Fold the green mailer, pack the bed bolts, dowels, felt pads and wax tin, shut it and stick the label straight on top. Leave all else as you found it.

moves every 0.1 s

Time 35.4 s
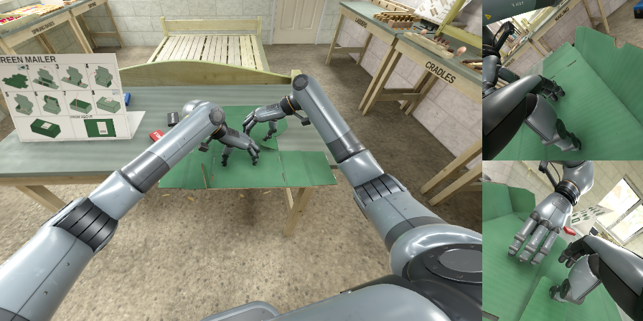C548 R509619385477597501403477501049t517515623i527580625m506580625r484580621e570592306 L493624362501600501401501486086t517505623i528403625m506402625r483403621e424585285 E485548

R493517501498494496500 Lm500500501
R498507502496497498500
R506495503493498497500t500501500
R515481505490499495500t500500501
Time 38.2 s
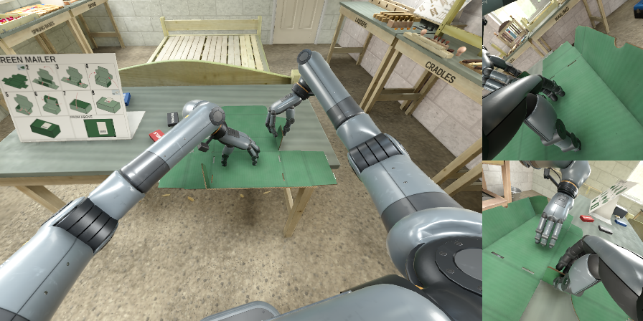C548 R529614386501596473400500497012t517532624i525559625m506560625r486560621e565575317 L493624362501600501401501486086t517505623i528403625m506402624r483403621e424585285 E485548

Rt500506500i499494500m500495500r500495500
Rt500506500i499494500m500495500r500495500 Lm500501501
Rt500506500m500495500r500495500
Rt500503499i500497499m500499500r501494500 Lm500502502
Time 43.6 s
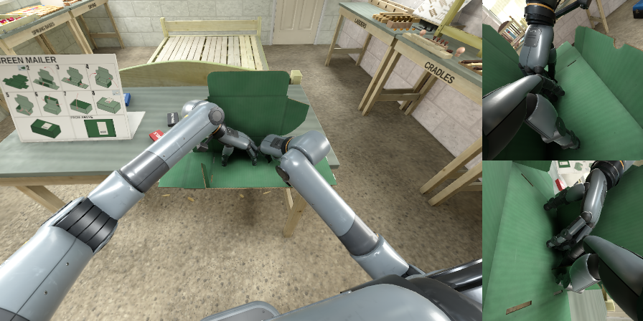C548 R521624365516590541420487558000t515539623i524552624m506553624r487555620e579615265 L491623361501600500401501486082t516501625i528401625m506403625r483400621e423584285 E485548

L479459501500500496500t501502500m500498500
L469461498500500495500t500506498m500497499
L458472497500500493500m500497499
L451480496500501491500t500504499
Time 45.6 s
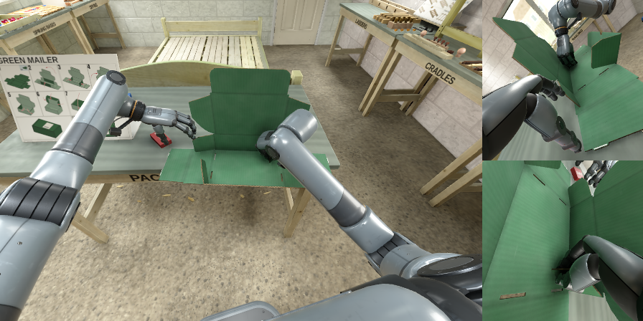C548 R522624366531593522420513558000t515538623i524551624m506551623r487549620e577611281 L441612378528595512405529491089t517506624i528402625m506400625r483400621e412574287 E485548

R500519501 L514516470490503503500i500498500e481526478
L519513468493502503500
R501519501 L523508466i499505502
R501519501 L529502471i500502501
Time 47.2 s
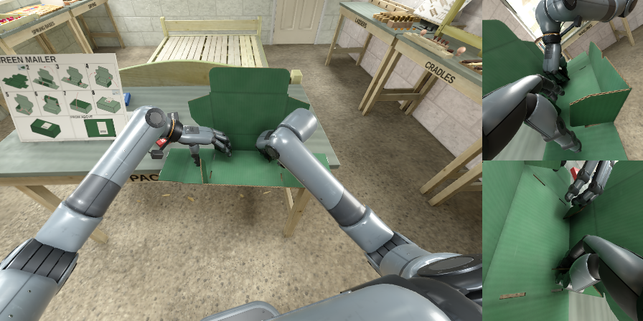C548 R521624366531593521419513557000t515538623i524551624m506551623r487549620e576610280 L471615358525597507407526475090t517506624i528401625m506400625r483400621e407594271 E485548

L457494496500511496500
L451491497500504494500
L448490497500497492500
L448496492501492490500r500501500
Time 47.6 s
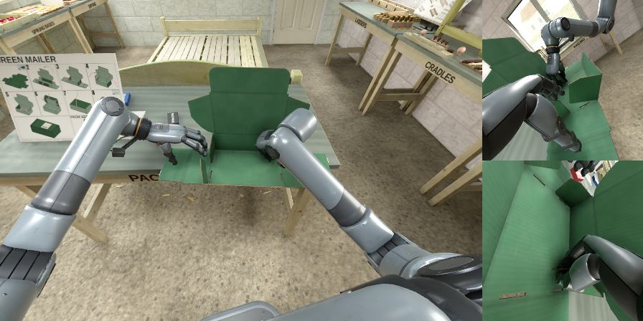C548 R521624366531593521419513557000t515538623i524551624m506551623r487549619e576610280 L453611355533594506407533486090t517506624i528401625m506400625r483399621e399592267 E485548

L449504486503490489500
L450513480503489487500e482517454
L453519477504489486500
L455521476504489487500
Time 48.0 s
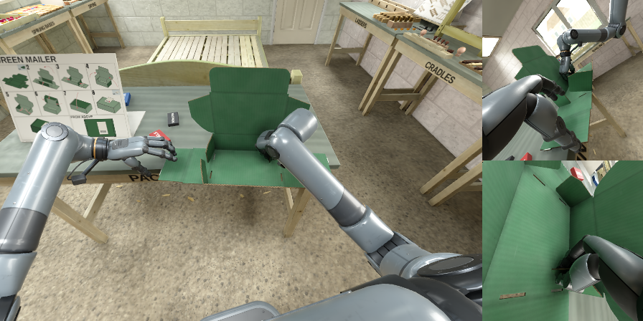C548 R521624366531593521419513558000t515538623i524551624m506551623r487549619e576610280 L430613346549585518419553474090t517506624i528401625m506400625r483400621e392599248 E485548

L456522476504488487500
L458524477504489486500
L463529480505489486500
L478540488505491488500
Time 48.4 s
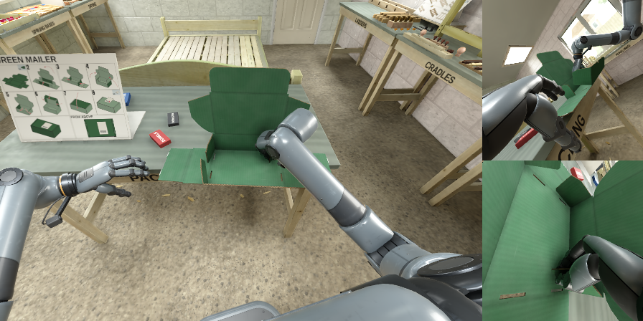C548 R521624366531593521419513558000t515538623i524551624m506551623r487549619e576610280 L412622336561571534437570466090t517506624i528401625m506400625r483400621e394606231 E485548

L495551497505492490500
R500519501495500499500 L507555503504493491500
L516552506504495492500
L530536509503497495500e520510504
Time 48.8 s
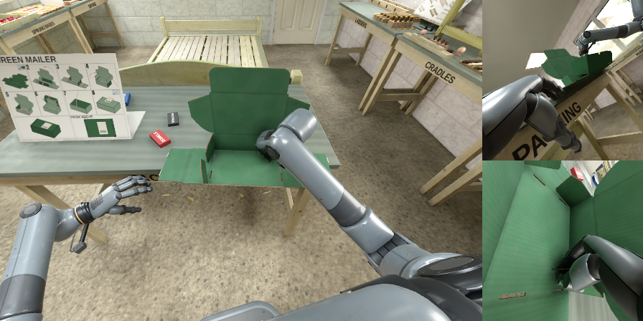C548 R521624366531593522419513557000t515538623i524551624m506551623r487549619e576610280 L414643335567558546452581467090t517506624i528401625m506400625r483400621e404613231 E485548

L542517511501498498500
L531506508
L513503504
hold
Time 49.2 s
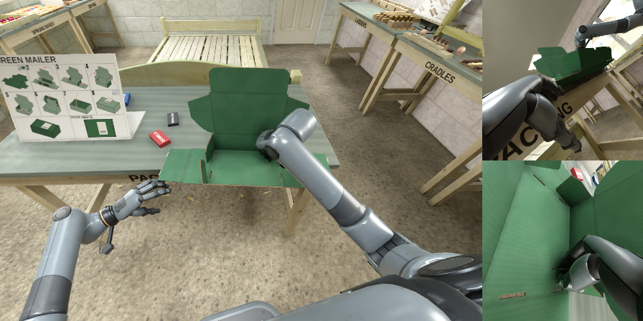C548 R521624366531593522419513557000t515538623i524551624m506551623r487549619e576610280 L426647338567557548454582467090t517506624i528401625m506400625r483400621e409616230 E485548

hold
hold
hold
L499502504
L499503505
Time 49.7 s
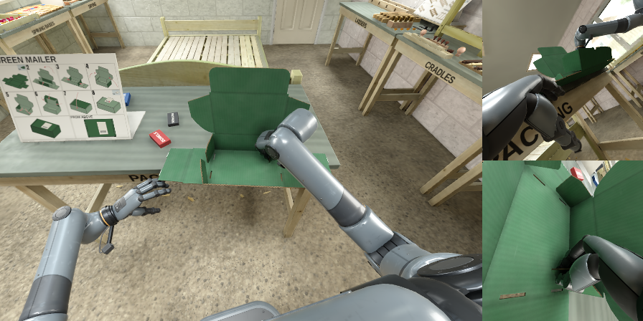C548 R521624366531593522419513557000t515538623i524551624m506551623r487549619e576611280 L425647338567557548454582467090t517506624i528401625m506400625r483400621e409616231 E485548

hold
hold
L500502503499499500500
R502519500 L499501502499492500500
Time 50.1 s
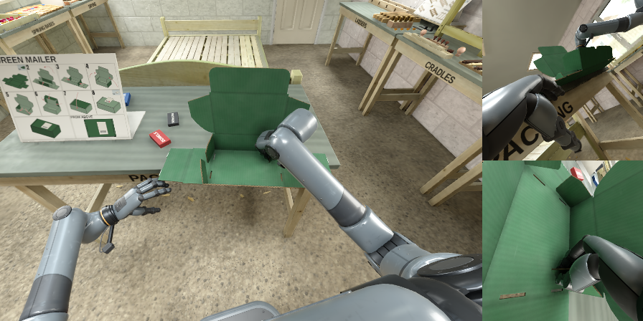C548 R521624366531593522419513557000t515538623i524551624m506551623r487549619e576610280 L425647338566557549454582466090t517506624i528401625m506400625r483400621e409616231 E485548

R503518499 L498500502500485500500
L498499501500482500500
L498495501500483500500
L497478502500489500500
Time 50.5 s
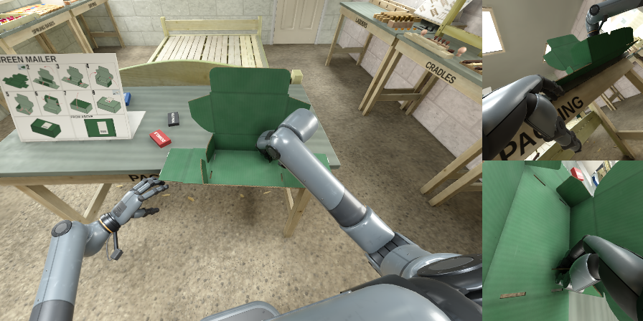C548 R522624366531593521419513557000t515538623i524552624m506551623r487549620e577610280 L424645338553557563464582456090t517506624i528401625m506400625r483400621e415619219 E485548

L497462505
L500463509499501501500
L505471513499503501500e485494507
L507474516499504500500i500499500
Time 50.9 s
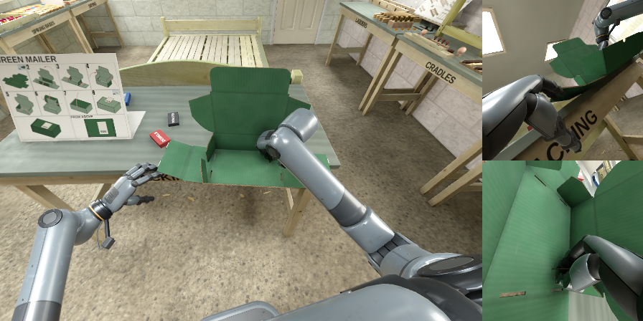C548 R522624366531593521419514558000t515538623i524552624m506551623r487550619e577610280 L425629342553558562463582456089t517506624i528402625m506400625r483400621e411618217 E485548

L507474515499505501500i500498499
L513467513498509502500
L519461510497513503500i500496499
L520467508496513504500i501494499
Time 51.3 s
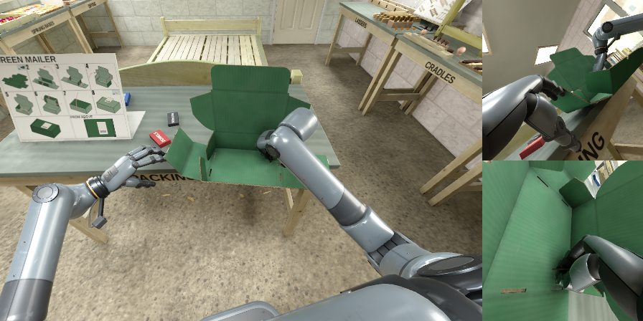C548 R522624365531593520420515558000t515538623i524551624m506551623r487550619e577610280 L431614345559562552453579460088t517506624i528403625m506400625r483400621e404614225 E485548

L518477506496510505500
L516482505496508505500i501495499
L517482504495507505500i500499500
L526480501493502508500i500502500
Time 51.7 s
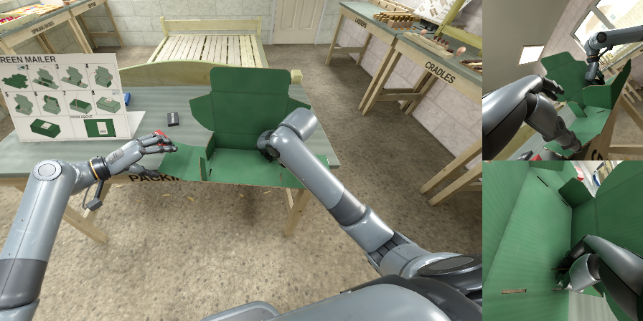C548 R522624365531593520420514558000t515537624i524551624m506551623r487550619e576610280 L437607346560569542444573461091t517506624i529398624m506400625r483400621e398609232 E485548

L536479497492496510500
L539481494492490510500
L537486493493487508500
L533494492495485506500
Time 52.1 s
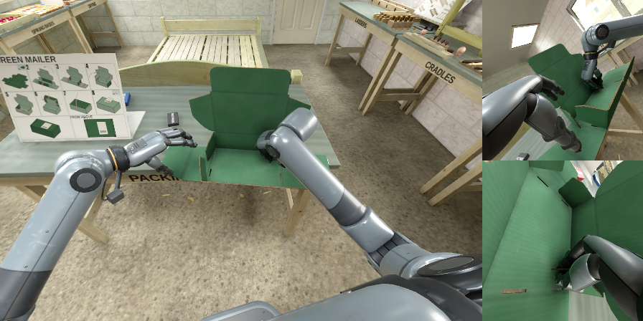C548 R522624365531593520420514558000t515537624i524551624m506551623r487550619e576610280 L452600343544581539440559446090t517506624i528400624m506400625r483400621e393605232 E485548

L528501490496484504500
L524508489498484501500
L522512489501483499500
L518513492504483498500
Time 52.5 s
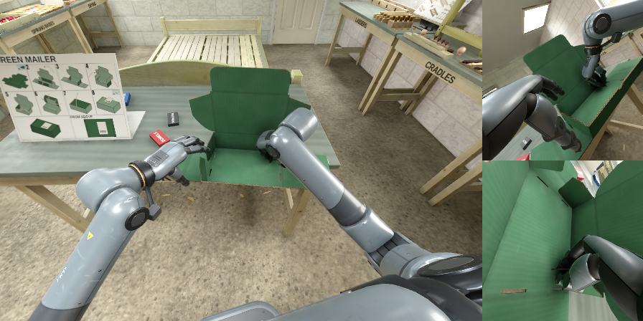C548 R522624365531593520420514558000t515537624i524551624m506551623r487550619e577610280 L464602337531582548456557430090t517506624i528400624m506400625r483400621e404614225 E485548

L515511496506484497500
L513511498506484497500
L513511499505483498500
L513509503503483500500e557508481
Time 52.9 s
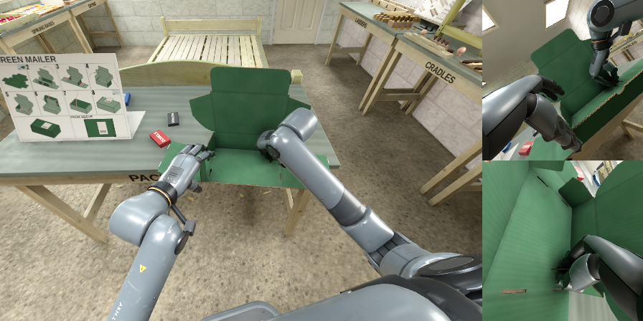C548 R522624365531593520420514558000t515537624i524551624m506551623r487550619e577610280 L470606335521577561476564427090t517506624i528400624m506400625r483400621e429623213 E485548

L512506509500484501500e543503496
L509502518496491502500e514502520
L506499525493499502500e488501539
L504499525496504501500e473499538
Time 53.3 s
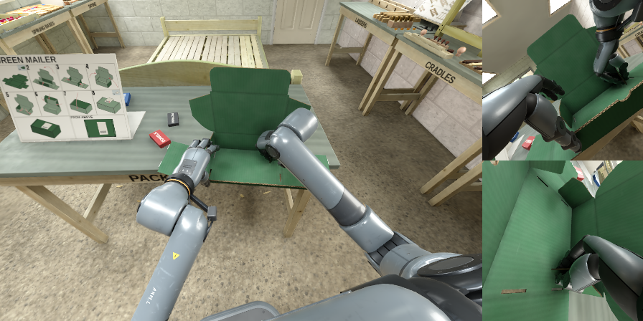C548 R522624365531593520420514558000t515537624i524551624m506551623r487550619e576610280 L473607341513580559483560422090t517506624i528400624m506400625r483400621e436624220 E485548

L503500519500505500500e471496525
L502501511501504500500e481497512
Le493499503
L500502503
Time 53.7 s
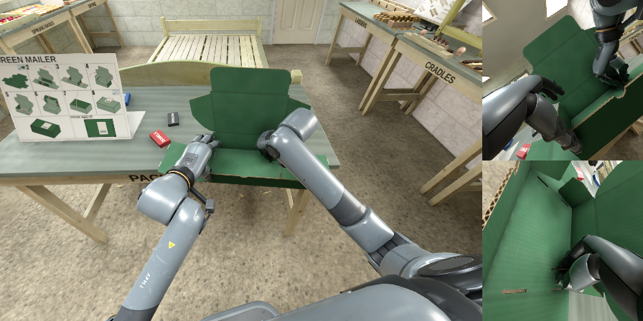C548 R522624365531593520420514558000t515537624i524551624m506551623r487550619e577610280 L474606345516580558479560423091t517507624i528400624m506400625r483400621e428623227 E485548

hold
L497502503500501500500
L486500501499508500500
L475497499498515501500
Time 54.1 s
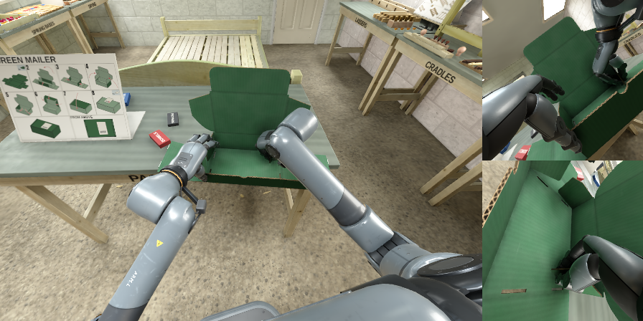C548 R521624365531593520419514558000t515537624i524551624m506551623r487550619e576610280 L470606345520580556473559424090t517507624i528400624m506400625r483400621e423621227 E485548

L470495498498518501500
L472495500497519502500
R501518499498498497500 L477497503496519503500
R500518499500497496500 L479499507495518503500
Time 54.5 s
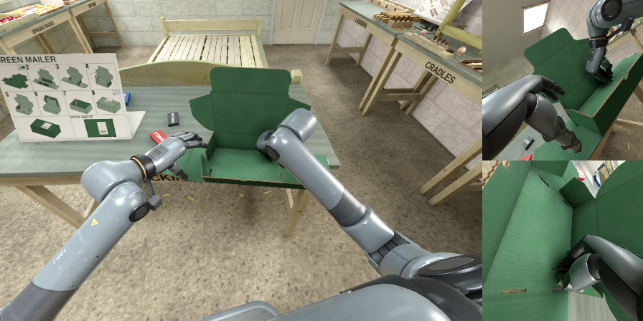C548 R522624365532592522419515557000t515537624i524551624m506551623r487550619e577610280 L459604344531584545451555432090t517506624i528400624m506400625r483400621e394607231 E485548

R501518498501496495500 L479500508495517504500
R501518498501495494500 L479499509495517504500e467454519
R501518499501495494500 L480500510495517504500
R501518499502496494500 L482501510495518504500
